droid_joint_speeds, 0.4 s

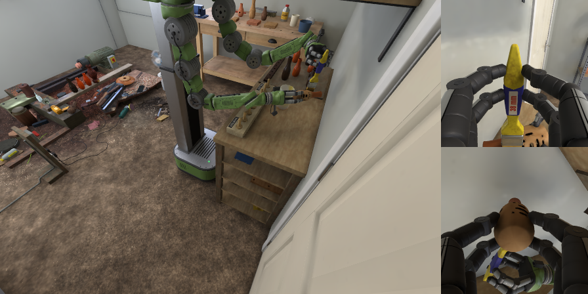R joints -4 4 0 107 75 -47 -161, 631 -11 990, 77 63 -1, -57 68 -46, 32, tips 19 -24 146, 18 24 146, -18 23 145, -18 -24 146. L joints 9 22 28 74 108 -92 63, 672 51 1154, 43 -90 0, -90 -43 1, 15, tips 19 15 146, 18 -17 146, -18 -18 145, -18 16 146. Torso joints 666. Base. Camera 671 -921 1514, -31 59 -75, 88 48 1

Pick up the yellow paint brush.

[0.00, 0.00, 0.01, 0.00, -0.01, 0.00, 0.11, 0.86, 0.000, 0.000, 0.000, 0.000, 0.000, 0.000, 0.000, 0.000, 0.000, 0.000, 0.000, 0.000, 0.00, 0.00, 0.00, 0.00, 0.00, 0.00, 0.00, 1.00, 0.000, 0.000, 0.000, 0.000, 0.000, 0.000, 0.000, 0.000, 0.000, 0.000, 0.000, 0.000, 0.000, 0.000, 0.000, 0.000]
